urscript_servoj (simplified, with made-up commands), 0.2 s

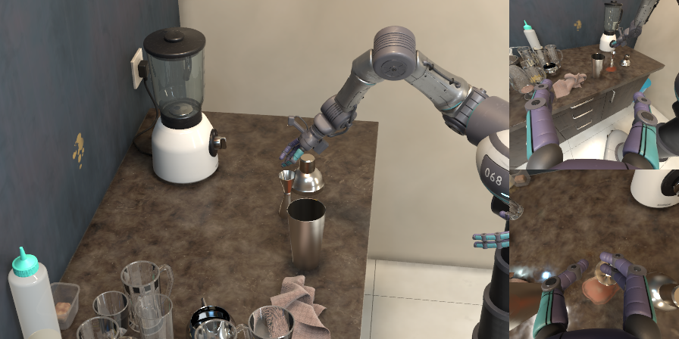R joints 139 12 -45 120 137 -32 -36, 318 -440 162, 58 -38 -72, -62 -78 -10, 12, tips 0 -12 95, 8 12 96, -8 11 96. L joints 151 78 39 127 -19 -35 26, 291 122 312, 26 -92 -30, -96 -26 -4, 83, tips 0 50 96, 8 -49 97, -8 -49 97. Torso joints 372. Camera 1277 838 1249, -46 -68 -57, -81 58 -3
right: servoj([2.4343, 0.2064, -0.7916, 2.0980, 2.3929, -0.5664, -0.6262])
right: rq_move(218)
right: set_thumb([0.000, -0.012, 0.095])
right: set_index([0.008, 0.012, 0.096])
right: set_middle([-0.008, 0.011, 0.096])
left: servoj([2.6340, 1.3603, 0.6849, 2.2176, -0.3326, -0.6085, 0.4581])
left: rq_move(0)
left: set_thumb([0.000, 0.050, 0.096])
left: set_index([0.008, -0.049, 0.097])
left: set_middle([-0.008, -0.049, 0.097])
set_torso([0.372])

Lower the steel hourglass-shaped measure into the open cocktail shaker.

right: servoj([2.5327, 0.2480, -0.6963, 2.0159, 2.2323, -0.2194, -0.4777])
right: rq_move(207)
right: set_thumb([0.000, -0.014, 0.096])
right: set_index([0.008, 0.013, 0.097])
right: set_middle([-0.008, 0.013, 0.097])
